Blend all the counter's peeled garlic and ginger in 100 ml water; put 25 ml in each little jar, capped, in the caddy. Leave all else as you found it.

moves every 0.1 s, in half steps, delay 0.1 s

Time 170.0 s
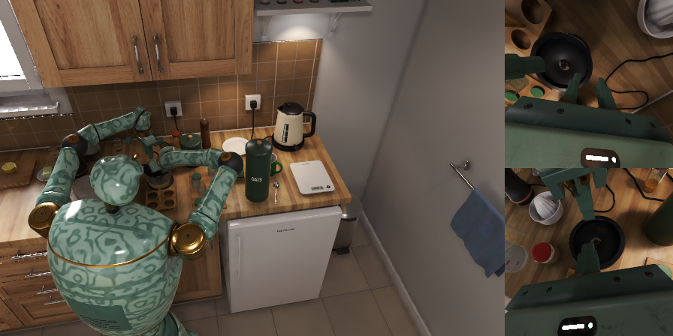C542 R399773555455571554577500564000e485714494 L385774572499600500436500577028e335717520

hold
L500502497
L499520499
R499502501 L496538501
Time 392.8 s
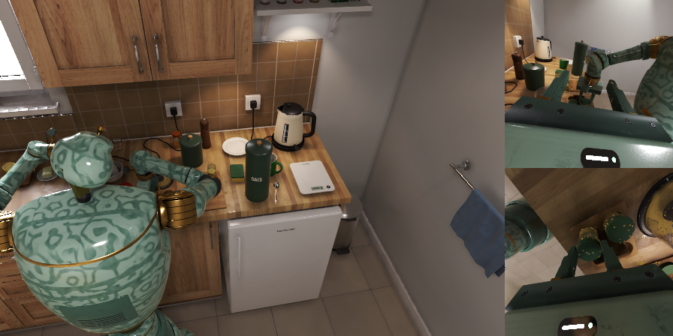C542 R399786517504600500505500600043e464744496 L349729524600500502502500400071e277738454

hold
R497510500
R501498499500500500500
R501496499499500496500
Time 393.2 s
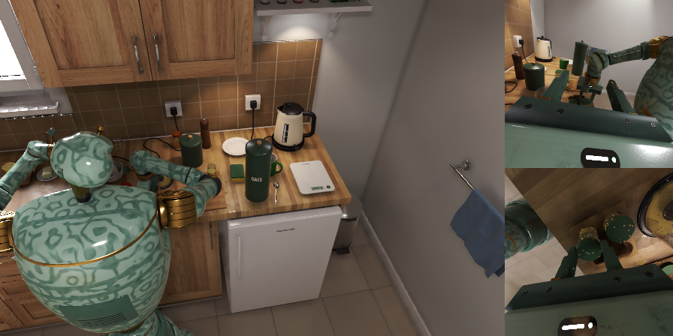C542 R399786517504600499505500600043e464744496 L349729525600500502502500400071e277738454

R501496499500500492500
R499502499500500489500
R496506499500500489500
R494510500500500489500
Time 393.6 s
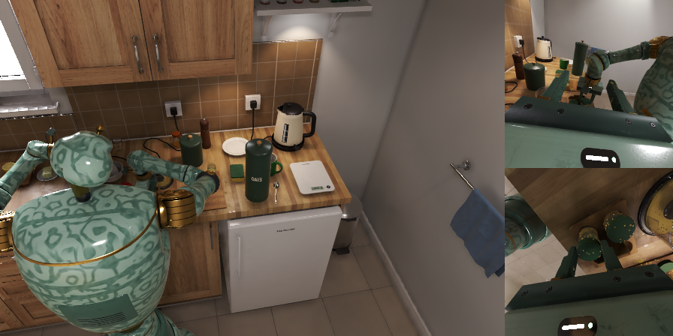C542 R398787517511599499505500600043e461742498 L349729525600500502502500400071e277738454

R496512499500500492500
R499514499
R500512497
R501508499
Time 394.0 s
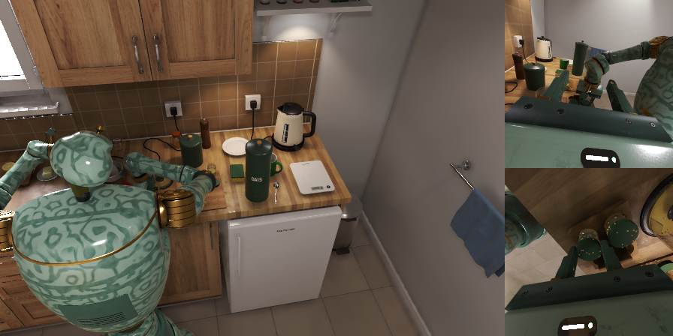C542 R398789517515599499505500600043e459742498 L349729525600500502502500400071e277738454

hold
hold
hold
hold
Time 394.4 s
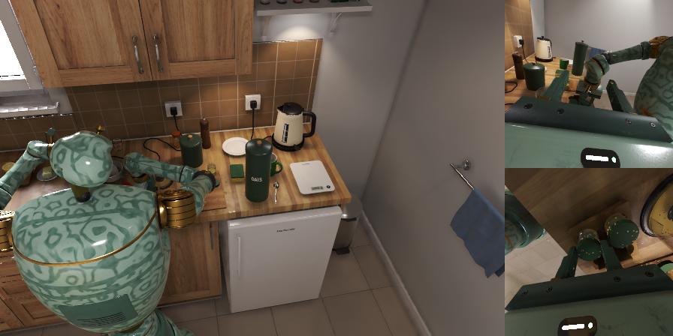C542 R398789517515599499505500600043e459742498 L349729525600500502502500400071e277738454

hold
hold
hold
hold
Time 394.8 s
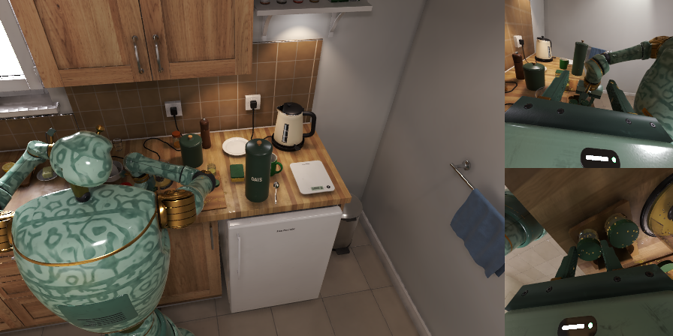C542 R398789517515599499505500600043e459742498 L349729525600500502502500400071e277738454

hold
hold
hold
R501506499499500501510
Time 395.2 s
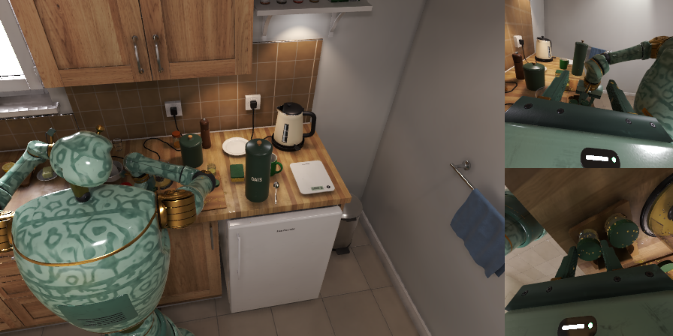C542 R398789517515599499505500600043e459742498 L349729525600500502502500400071e277738454

R501506499499500501508
hold
hold
hold
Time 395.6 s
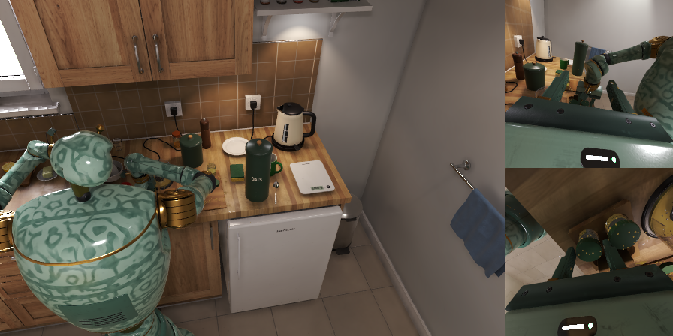C542 R398790517514599499505501600051e459743498 L349729525600500502502500400071e277738454

R500468500501504501500
R500418500501510501500
R524400513503518503500
R559422532504524504500e556446509
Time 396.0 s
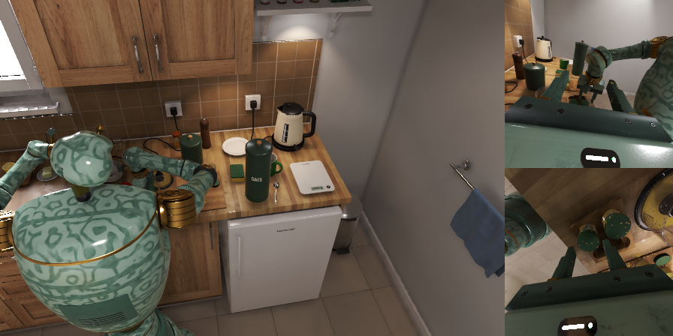C542 R399777518513599499512499599051e462733502 L349729525600500502502500400071e277738454

R591456551503526506500e577474490
R606480561501528504500e581492477
R612494564501528504500
R611498563504528504500
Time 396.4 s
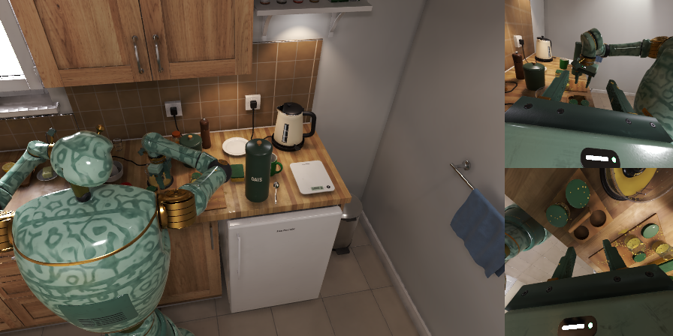C542 R420771530509600499531498595051e478730499 L349729525600500502502500400071e277738454

R611500563504528504500
R611500563501528504500
R612502564501528504500
R612504564503528506500
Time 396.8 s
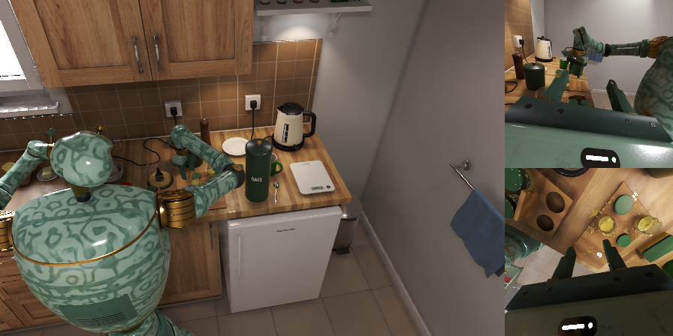C542 R442771543505600499550499587051e489729493 L349729525600500502502500400071e277738454

R606514561504528504500
R599532557503528503500
R569566539501526504500
R532602519501522504500
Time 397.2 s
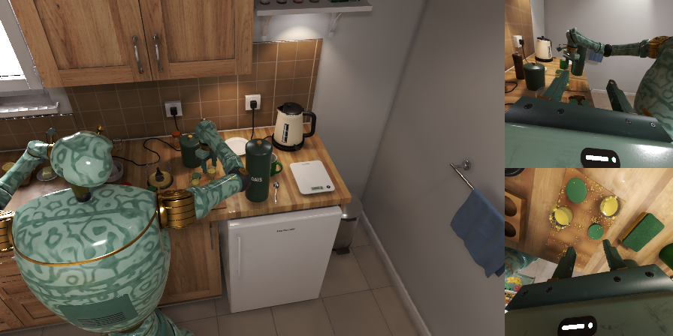C542 R462778555501600499566500575051e492732490 L349729525600500502502500400071e277738454

R506592503501514501500
R497546497
hold
hold
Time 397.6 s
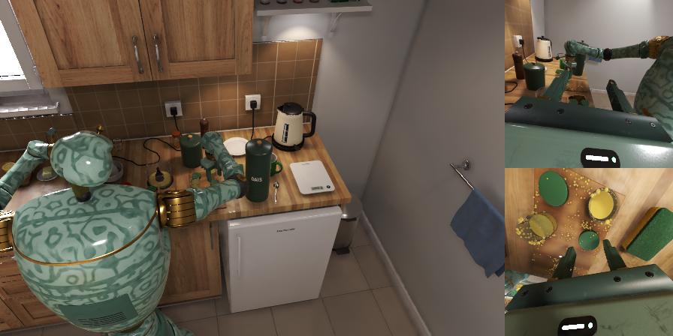C542 R463790555500600500571500571051e490737488 L349729525600500502502500400071e277738454

hold
hold
hold
R497526500500500500507
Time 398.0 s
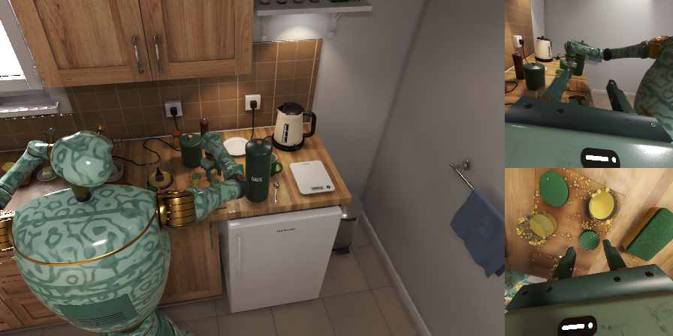C542 R463790555500600500571500571051e490737488 L349729525600500502502500400071e277738454

R497552500
R499554499
R499534499
R499516499
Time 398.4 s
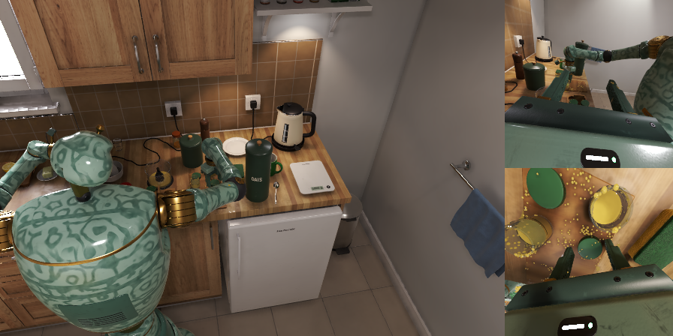C542 R463799555500600499571500571058e488741488 L349729525600500502502500400071e277738454

hold
hold
hold
R501498499500500500460
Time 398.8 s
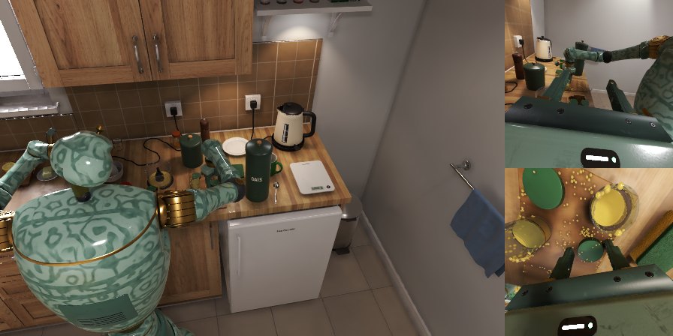C542 R462800555500600500571500571058e488741488 L349729525600500502502500400071e277738454

R501498499500500500460
R500498500500500500460
R500498500500500500490
R500500500500500500490
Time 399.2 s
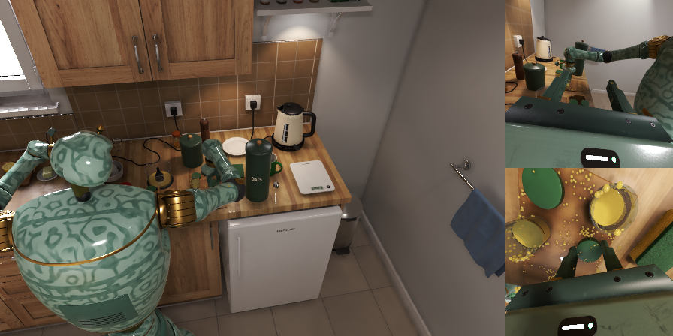C542 R462800555500600500571500571043e488741488 L349729525600500502502500400071e277738454

R501500499500500500490
hold
hold
R493470498499500499500
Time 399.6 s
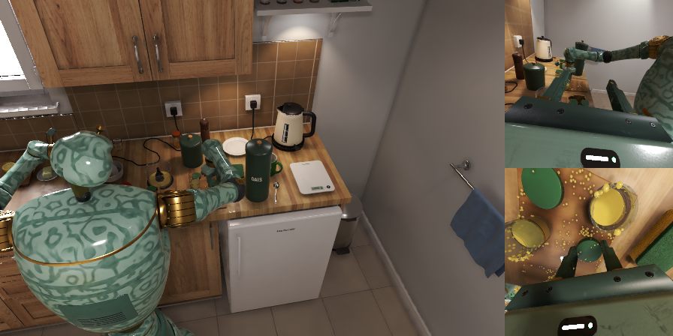C542 R463800555500600500571500571043e488741488 L349729525600500502502500400071e277738454

R486422497493500493500
R468390495487500487500
R444390491483500483500
R417428489481498480500
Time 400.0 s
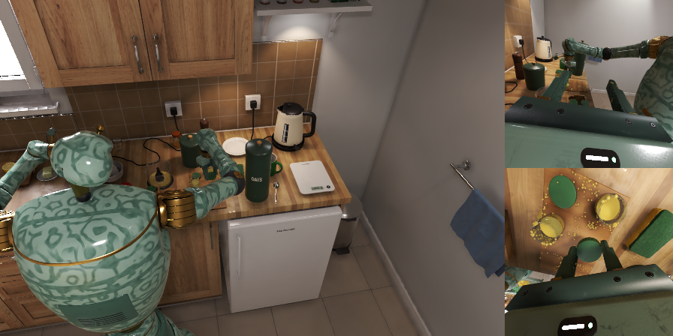C542 R456782554507599493571500571043e485733494 L349729525600500502502500400071e277738454

R397490488478498480500
R410520490482500484500
R453516495
hold
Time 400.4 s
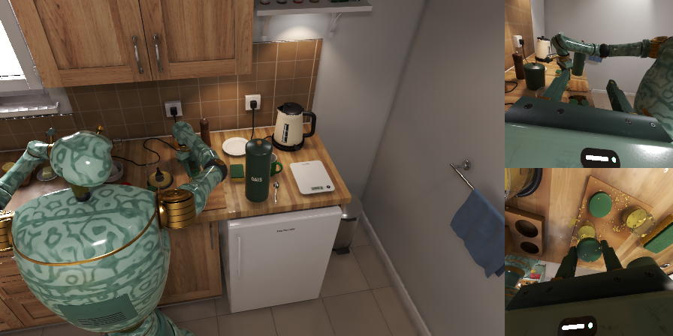C542 R440781553519596481570500571043e469730502 L348730525600500502502500400071e277738454

R503500497
hold
hold
hold
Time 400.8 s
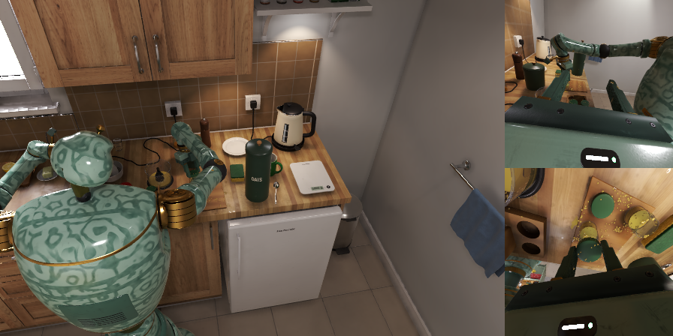C542 R440782552518597482570500571043e469730502 L349729525600500502502500400071e277738454

hold
hold
hold
R501506499
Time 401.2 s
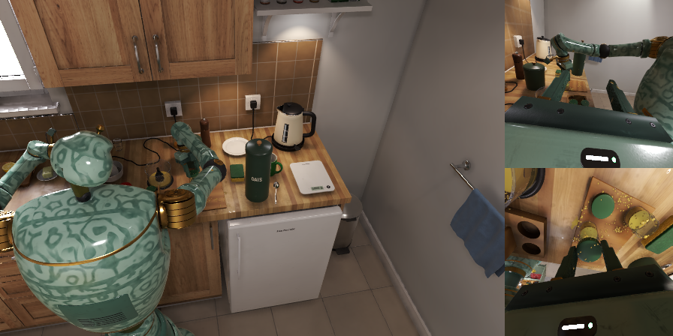C542 R440782552518597482570500571043e469730502 L349729525600500502502500400071e277738454

R503512497
R503516497500498500500
R503514497
R504508496
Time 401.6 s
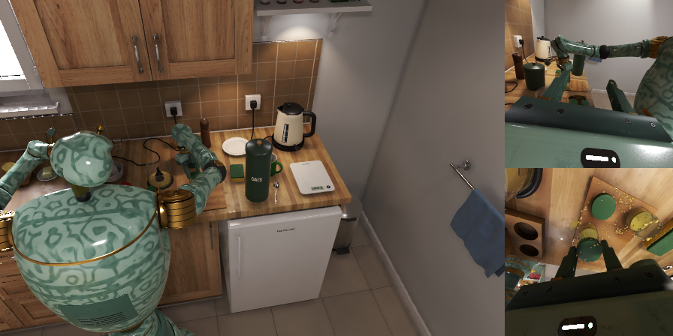C542 R440785552518597482570500572043e469732501 L349729525600500502502500400071e277738454

R506504494501500501500
R506504494510500510500
R503504497519500520500
R503504497525502526500
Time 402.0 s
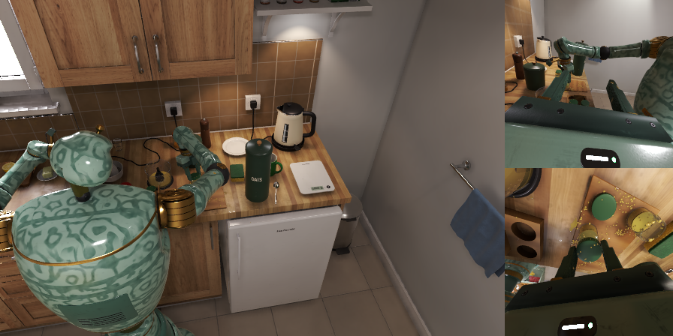C542 R441786551512599489570500572043e475735498 L349729525600500502502500400071e277738454

R501504499524502524500
R500508500515500516500
R500512500506506506500
R500510500501544501500
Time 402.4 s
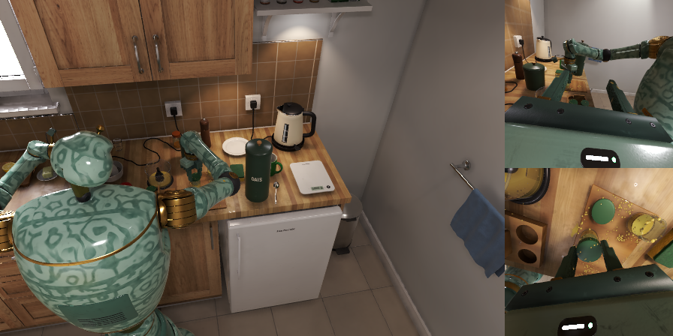C542 R441787551500600500571500570043e482738492 L349729525600500502502500400071e277738454

R500508500500586500500
R501508499499608501500
R500508497499614501500
R500508497500614503500
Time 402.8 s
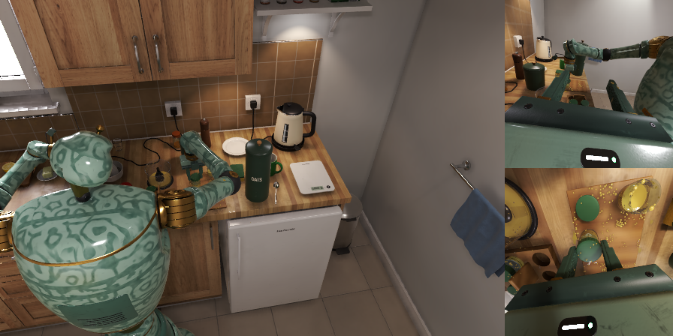C542 R441787551501600500600499510043e483737493 L349729525600500502502500400071e277738454

R500508497500614503500
R499508496497612503500
R499508496497612503500
R497508494497614503500
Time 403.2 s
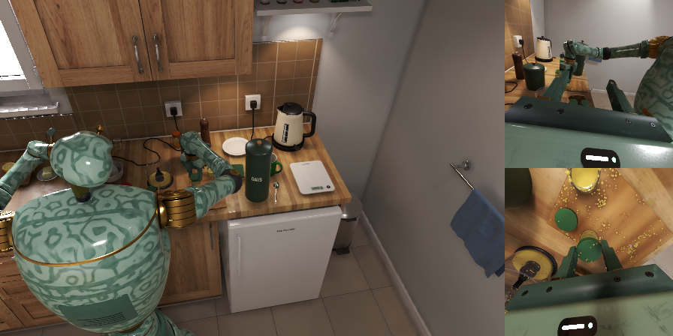C542 R442787551501600501576500435043e485735493 L349729525600500502502500400071e277738454

R497508494499614501500
R496508496497612503500
R496508496499614504500
R496508496499614504500
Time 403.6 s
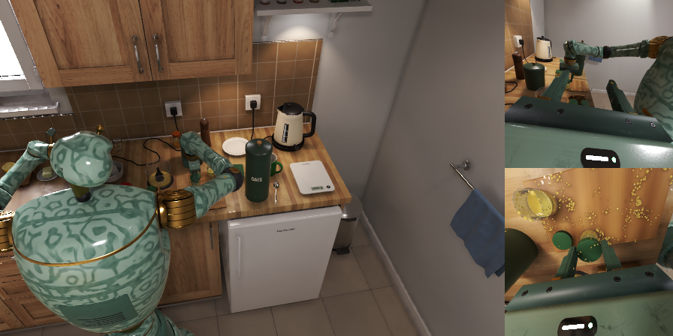C542 R442787551501600501505500400043e485733494 L349729525600500502502500400071e277738454

R497508497499612504500
R496508499497614503500e497502500
R496508499497614503500
R496508499499614501500
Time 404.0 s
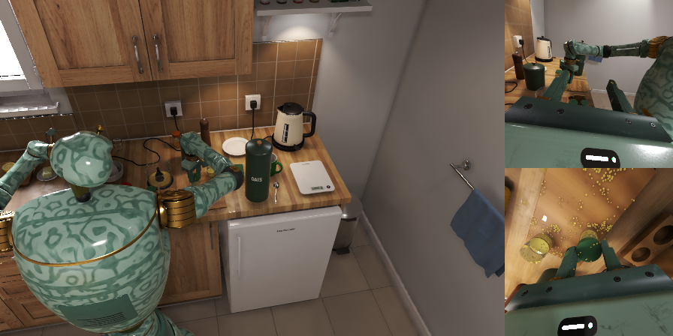C542 R441788551500600501432501427043e485732494 L349729525600500502502500400071e277738454

R497508497497614503500
R497508497497614503500
R497508497497614503500
R497508497497614503500
